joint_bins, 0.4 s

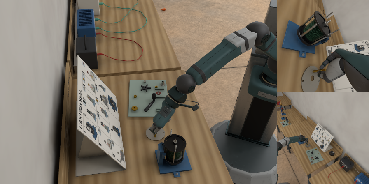R joints 37 41 75 23 -28, 623 -433 46, -8 -29 -95, 96 -27 0, 0, tips 16 37 123, 17 58 124, 7 44 70. Torso joints 476. Base. Camera 1394 -198 969, -69 -28 -66, -38 92 0

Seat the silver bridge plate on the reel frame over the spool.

131 133 115 146 183 28 128 128 127 128 128 128 128 128 129 128 128 128 128
